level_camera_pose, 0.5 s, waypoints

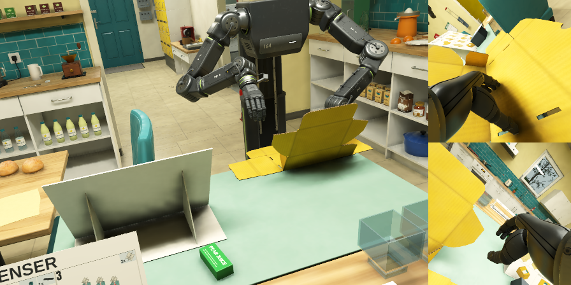R 112 405 1140, 4 97 -26, 16 -26 -95, 35, tips 13 16 105, 18 64 105, 4 64 105, -11 64 102, -23 65 92. L 339 623 1262, 3 99 -11, 90 2 44, 80, tips 12 8 104, 18 -85 106, 4 -85 105, -10 -86 102, -23 -84 88. Base. Camera 636, -4 39 92, 99 11 0
R528601535504597474516474405035t500500500i500500500m500500500r500500500l500500500 L585656566503599489590502544080t500500500i500500500m500500500r500500500l500500500 B500500500

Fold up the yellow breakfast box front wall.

R542602524503597474507474404046t500494499i500504500m500505500r500505500l500506500 L585658566504599490590501544065t502494502m500498502r500501500l500499499
